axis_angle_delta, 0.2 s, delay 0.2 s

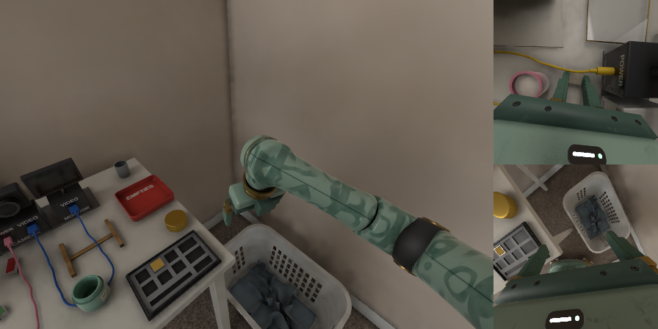R 545 -122 94, 27 6 -96, 18 -98 0, 110. L 522 582 23, -16 43 -89, 94 34 0, 25. Base. Camera 185 -21 541, 76 -19 -62, -25 -97 0

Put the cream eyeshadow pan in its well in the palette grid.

left position: 0.6 -1.7 3.6; gripper: 0.0
base: 0.0 0.0 0.0
